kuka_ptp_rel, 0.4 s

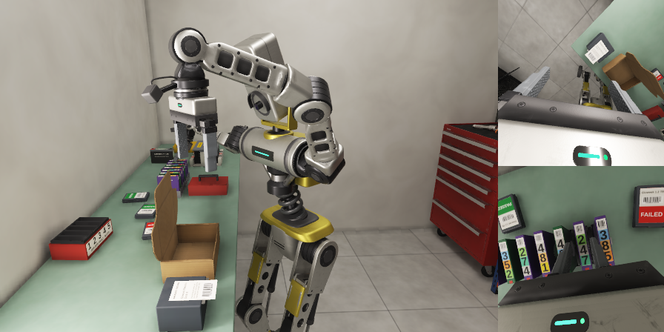R joints 123 126 -88 62 -105 80 -34, 87 -803 135, 41 -29 -87, -57 -82 0, 34. L joints 142 24 -131 49 -47 111 -165, 490 277 452, 0 0 -100, 0 -100 0, 110. Torso joints 442. Base. Camera 771 859 635, -55 -78 -30, -81 58 -3

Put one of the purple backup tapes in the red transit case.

R: PTP_REL {A1 2.13, A2 0.97, A3 -4.94, A4 -1.57, A5 0.81, A6 -4.00, A7 -1.60}
L: PTP_REL {A1 0.03, A2 0.10, A3 -0.01, A4 0.10, A5 -0.02, A6 -0.03, A7 -0.01}
